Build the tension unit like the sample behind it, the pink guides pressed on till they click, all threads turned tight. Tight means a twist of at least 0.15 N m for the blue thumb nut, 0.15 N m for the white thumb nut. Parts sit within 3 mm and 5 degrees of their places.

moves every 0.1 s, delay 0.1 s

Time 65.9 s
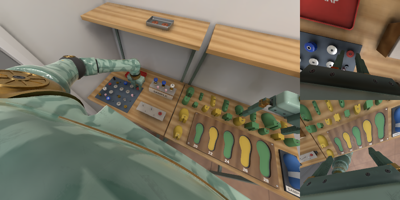C560 R599584276500600500584500446110e628528210 L475652366500600500589500455034e420568329 E532559

hold
L500501500
L500500500500500500483
hold
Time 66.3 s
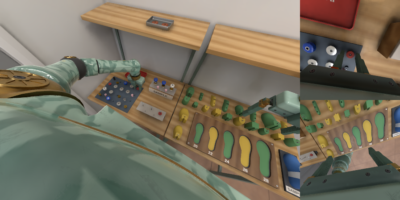C560 R599584276500600500584500446110e628528210 L475653366500600500589500455023e420568329 E532559

hold
hold
hold
L500500500500500500490
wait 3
L501490497
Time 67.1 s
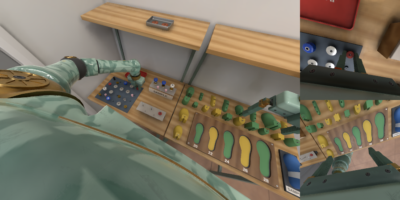C560 R599584276500600500584500446110e628528210 L475653366500600500589500455023e420568329 E532559

L503482493
L510479481
L518482467
L522484459
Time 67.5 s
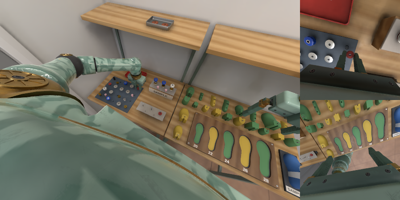C560 R600584276500600500584500446110e628528210 L480645359500600501589501455023e418565329 E532559

L524485456
L525485454
L525485454
L525486454
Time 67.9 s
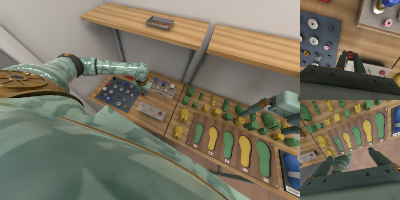C560 R599584276500600500584500446110e628528210 L488639342500600501589501455023e419566329 E532559

L524487455
L522489460
L518491466
L513496476
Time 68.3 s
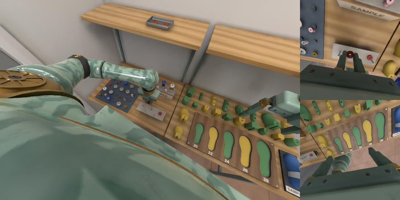C560 R599584277500600500584500446110e627528210 L499634323500600501589501455022e428569331 E532559

L508500484
L504501492
hold
L500500500
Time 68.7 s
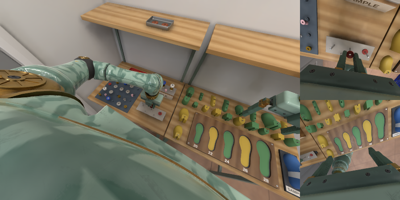C560 R599584276500600500584500446110e628528210 L501634319500600501589500455022e430570331 E532559

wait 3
L500501499
L500503499
L500504499
L500504500
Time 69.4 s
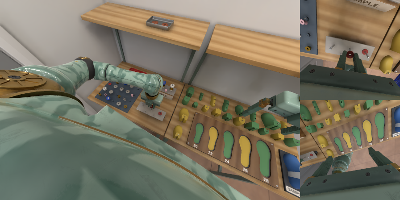C560 R599584276500600500584500446110e628528210 L501635319500600501589500455022e430571331 E532559

L499505500
L499505500
hold
L500501499
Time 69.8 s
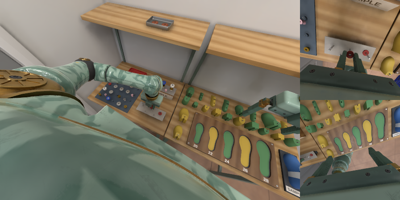C560 R599584276500600500584500446110e628528210 L501637319500600501589500455022e430572330 E532559

hold
hold
hold
L500516500
L500530500
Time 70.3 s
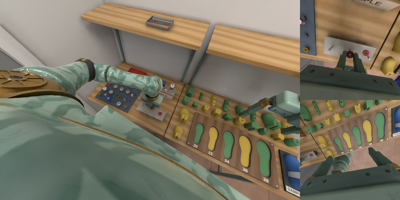C560 R599584276500600500584500446110e628528210 L501638319500600501589500455022e430573330 E532559

L499525500
L500511500
L500503500
L500501500500500500510
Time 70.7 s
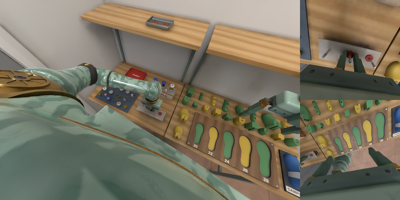C560 R599584276500600500584500446110e628528210 L501647319500600501589500455022e431576328 E532559

L500500500500500500508
hold
hold
hold
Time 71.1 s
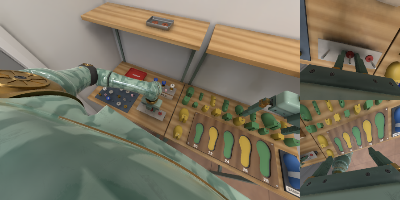C560 R599584276500600500584500446110e628528210 L501647319500600501589500455030e431576328 E532559

hold
L499490499
L499480500
L496468503
L490464507500500500504
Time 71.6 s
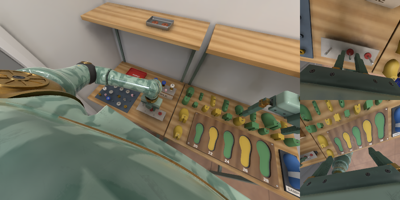C560 R599584276500600500584500446110e627528210 L500639319500600501589500455030e430572330 E532559

L476476516
L463493525
L457502530
L456504531
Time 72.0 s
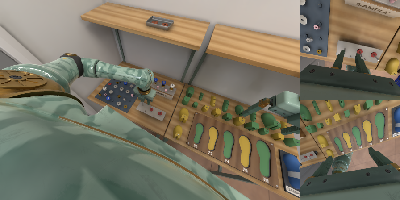C560 R600584276500600500584500446110e628528210 L488633328500600501589500455034e416564329 E532559

L456505532
L456505531
L456504531
L456505531
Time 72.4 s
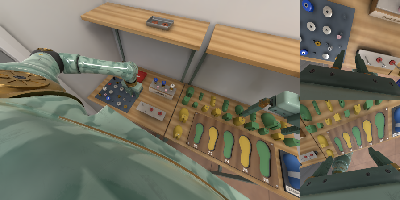C560 R599584276500600500584500446110e628528210 L469636342500600500589500455034e403556324 E532559

L456504531
L456504530
L456504531
L456505531
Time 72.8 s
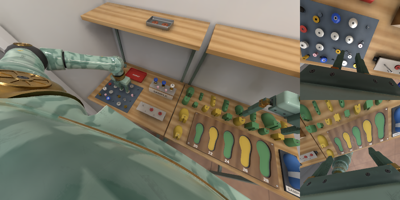C560 R599584276500600500584500446110e628528210 L453637353500600500589500455034e397551321 E532559

L456505531
L456504531
L457505531
L458506530
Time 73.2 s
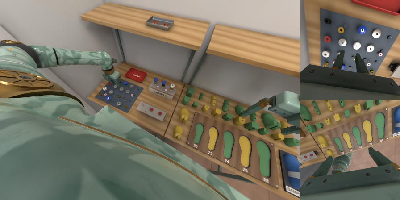C560 R599584276500600500584500446110e628528210 L432640368500600500589500455034e393548319 E532559

L463508526
L470511521
L481513513
L490512506
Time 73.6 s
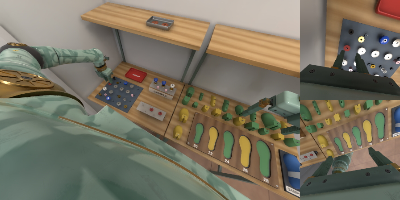C560 R600584276500600500584500446110e628528210 L419644377500600500589500455034e396551320 E532559

L497507502
hold
hold
hold
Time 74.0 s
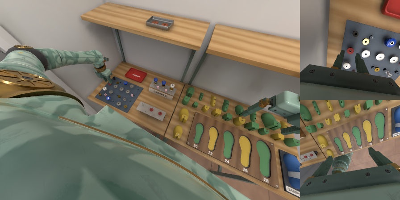C560 R600584276500600500584500446110e628528210 L419646378500600500589500455034e396553320 E532559

hold
hold
hold
L500499500
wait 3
L501505500
L501511500
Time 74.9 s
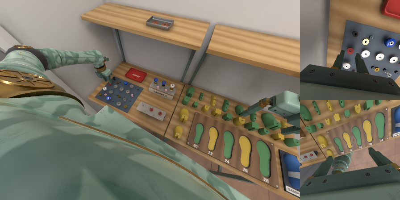C560 R599584277500600500584500446110e628528210 L419647378500600501589500455034e397553320 E532559

L501514500
L500512500
L500509500
hold
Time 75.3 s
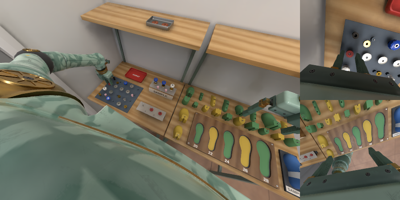C560 R599584276500600500584500446110e628528210 L419652378500600500589500455034e399556321 E532559

L500501499
hold
L500500500500500500483
hold
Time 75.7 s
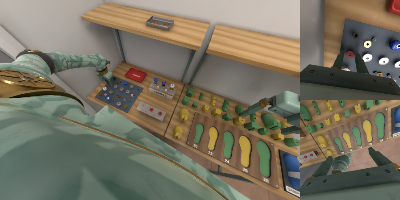C560 R599584276500600500584500446110e628528210 L419652378500600500589500455034e399557321 E532559

L500500500
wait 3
L500500500500500500490
L500498499
L501491498
L505484495
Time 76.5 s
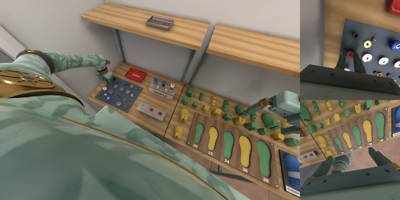C560 R599584276500600500584500446110e628528210 L419652378500600500589500455023e399557321 E532559

L517482487
L530485478
L538488472
L540490469
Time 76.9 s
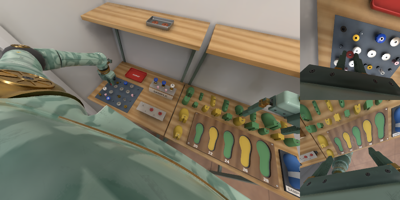C560 R599584277500600500584500446110e628528210 L430645370500600501589501455023e395551319 E532559

L541491468
L541491468
L541490469
L542491469
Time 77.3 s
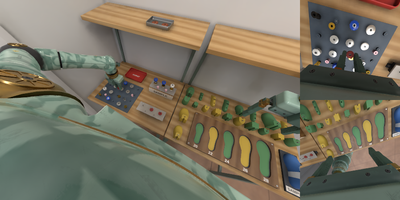C560 R599584276500600500584500446110e628528210 L447641357500600501589501455023e395551320 E532559

L542491468
L541491468e514509509
L541491468
L541491469
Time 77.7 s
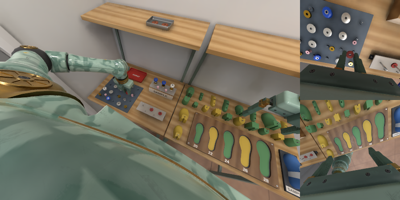C560 R600584277500600500584500446110e628528210 L464637344500600501589501455023e400555323 E532559

L541491469
L540491470
L536493472499500500500
L530496477
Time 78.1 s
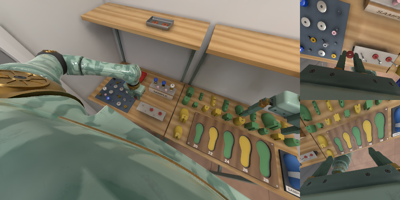C560 R599584276500600500584500446110e628528210 L481634331500600501589500455023e411562327 E532559

L521499484
L513501490
L506502495
hold
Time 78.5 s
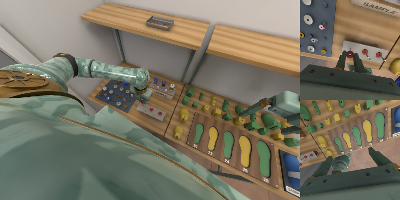C560 R599584277500600500584500446110e628528210 L487634326500600500589500455023e416565329 E532559

L500500499
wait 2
L499502499
L499504499
L499505499
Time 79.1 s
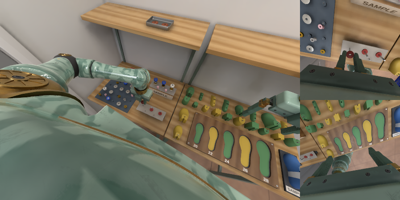C560 R599584276500600500584500446110e628528210 L487635326500600500589500455023e416566328 E532559

L500505500
L500505500
L500504500
hold
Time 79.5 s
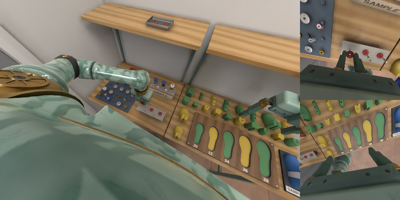C560 R599584276500600500584500446110e628528210 L487637326500600500589500455023e416567328 E532559

L500501500
hold
hold
L500516500
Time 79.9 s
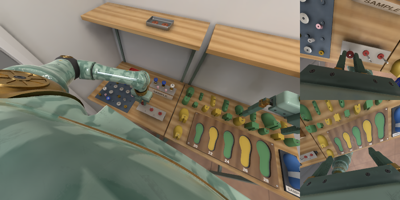C560 R599584276500600500584500446110e628528210 L487637326500600500589500455023e417567328 E532559

L500530500
L500525500
L500512500
L500503500
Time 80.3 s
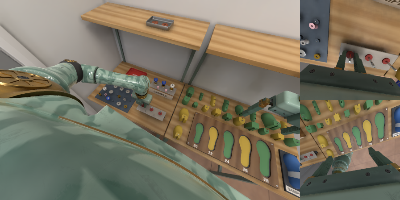C560 R599584276500600500584500446110e628528210 L487646326500600500589500455023e418571326 E532559

L500501500500500500510
L500500500500500500507
hold
hold
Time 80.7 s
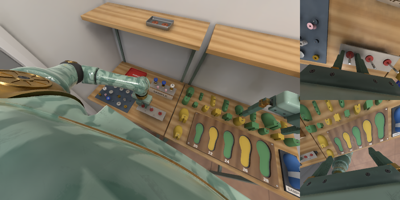C560 R599584276500600500584500446110e628528210 L487647326500600500589500455030e418571326 E532559

hold
hold
L499490499
L499479500
L495468501
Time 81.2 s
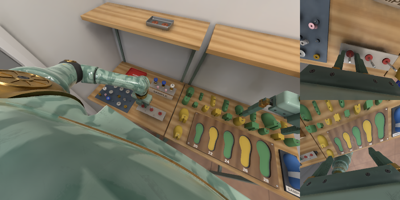C560 R599584276500600500584500446110e628528210 L487643326500600500589500455030e417569327 E532559

L488465501500500500511
L471480504
L455499507
L447510508
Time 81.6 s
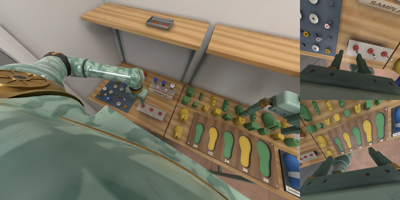C560 R599584277500600500584500446110e627528210 L479634327500600500589500455041e410563327 E532559

L447511508
L448512508
L449512508
L455514507
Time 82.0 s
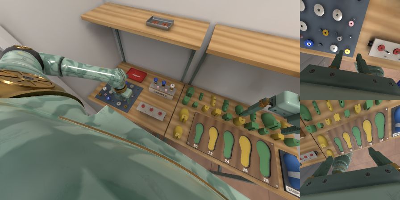C560 R599584276500600500584500446110e627528210 L454640331500600500589500455041e392549317 E532559

L464516506
L477516504
L488513502
L496507500
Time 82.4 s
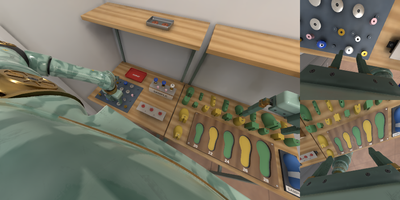C560 R600584276500600500584500446110e628528210 L444645333500600500589500455041e389546315 E532559

hold
hold
L500505500
L501510501
L501513500
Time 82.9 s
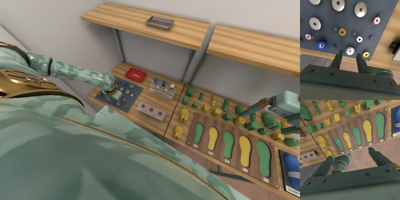C560 R599584277500600500584500446110e628528210 L443647333500600500589500455041e390547315 E532559

L501512500
L500508500
L500504500
hold
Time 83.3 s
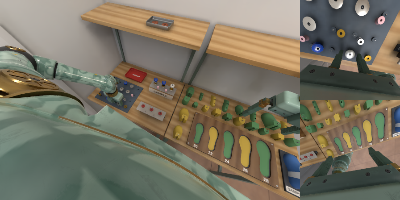C560 R599584276500600500584500446110e628528210 L444652334500600500589500455041e391550316 E532559

hold
L499500500500499500482
hold
L500500500
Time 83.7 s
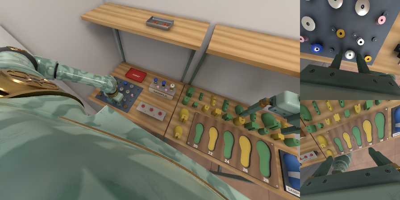C560 R599584276500600500584500446110e628528210 L443653334500600500590500456030e391551316 E532559

hold
hold
hold
L502491499500500500490
L507482497
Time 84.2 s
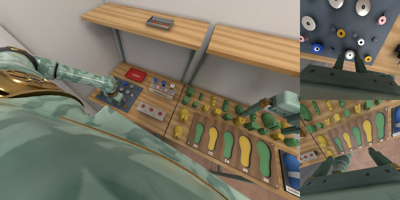C560 R599584276500600500584500446110e628528210 L444652334500600500590500456030e391551316 E532559

L522479493
L537481489
L547482486
L550483486e525521515
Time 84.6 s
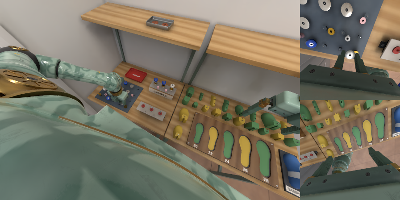C560 R599584276500600500584500446110e628528210 L457643330500600500590500456030e395553318 E532559

L550485485
L550485485
L550485484
L551484484
